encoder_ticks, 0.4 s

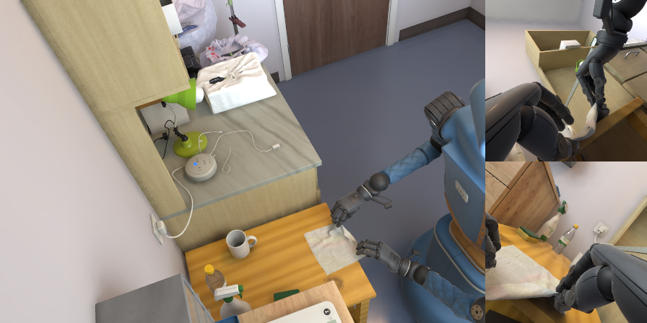R joints -9 18 -3 117 11 -15 3, 505 -251 543, 56 10 -82, 81 14 57, 0, tips 15 41 124, 24 51 125, 6 53 125, -13 48 121. L joints 47 7 -105 65 -98 -64 140, 465 -130 509, 67 -62 -41, -30 28 -91, 21, tips 17 -28 123, 25 -65 125, 6 -65 125, -14 -64 121. Torso joints 133. Camera 857 520 1914, -5 -67 -74, -94 28 -19
1941,2256,2011,3375,2179,1872,2086,0,15,41,124,24,51,125,6,53,125,-13,48,121,2584,2124,848,2788,932,1324,3646,21,17,-28,123,25,-65,125,6,-65,125,-14,-64,121,133

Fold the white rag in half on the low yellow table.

1941,2256,2011,3375,2178,1872,2086,0,19,65,115,23,37,119,6,46,121,-12,48,121,2580,2148,864,2851,963,1349,3587,22,17,-27,123,25,-66,125,6,-66,125,-14,-66,121,133
